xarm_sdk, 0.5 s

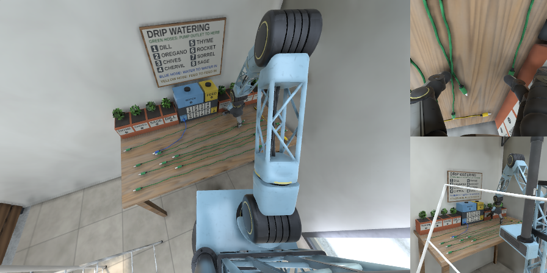R 744 -43 838, 24 -10 -97, 91 37 18, 117, tips 0 -73 176, 30 121 160, 0 68 178, -30 121 161. Base. Head -2 54. Camera 12 201 1605, 59 -2 -81, -3 -100 0
arm.set_servo_cartesian([743.7, -42.7, 838.4, 169.3, 10.5, 109.9])
arm.set_gripper_position(655)
arm.move_thumb(0.0, -73.2, 176.1)
arm.move_index(30.3, 121.3, 160.1)
arm.move_middle(0.0, 67.6, 178.1)
arm.move_ring(-30.3, 120.6, 160.7)
base.move(0.0, 0.0, 0.0)
head.move(-1.6, 53.7)

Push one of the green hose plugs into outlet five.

arm.set_servo_cartesian([746.7, -39.6, 836.1, 170.9, 10.4, 110.4])
arm.set_gripper_position(475)
arm.move_thumb(0.0, -59.4, 176.2)
arm.move_index(30.3, 124.7, 156.9)
arm.move_middle(0.0, 46.6, 178.1)
arm.move_ring(-30.3, 124.8, 156.9)
